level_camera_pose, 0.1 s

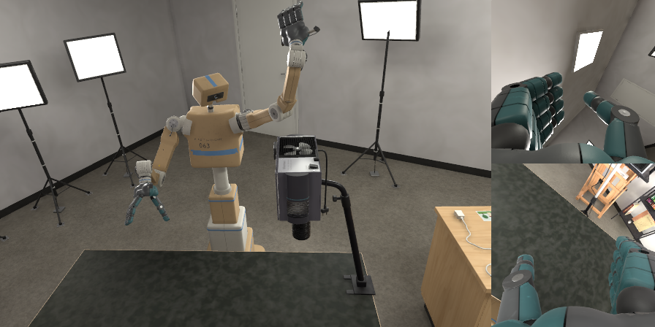R -587 1025 1373, 7 73 -68, -85 -32 -43, 156, tips 0 -96 181, 43 93 184, 14 93 184, -14 93 184, -43 93 184. L 222 181 1761, 10 -61 79, 51 71 49, 40, tips 0 35 180, 43 -31 183, 14 -31 183, -14 -31 183, -43 -31 183. Camera 1524, -4 48 88, 100 9 0
R353756593507573432415468457156t500500500i500500500m500500500r500500500l500500500 L556545690510439579551571549040t500500500i500500500m500500500r500500500l500500500

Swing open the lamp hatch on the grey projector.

L554548686516441579552573544040
